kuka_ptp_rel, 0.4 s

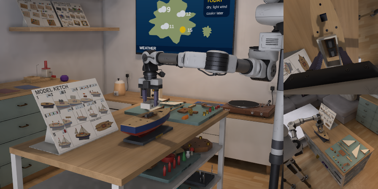R joints -79 99 90 95 80 89 73, 694 276 166, -1 0 -100, -100 -1 1, 51. Torso joints 631. Base. Camera -153 1639 521, 54 -82 -19, -84 -55 0

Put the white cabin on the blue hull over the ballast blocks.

PTP_REL {A1 -0.34, A2 -1.12, A3 1.24, A4 -0.67, A5 1.20, A6 -1.04, A7 1.15}
GRIP(40.9)
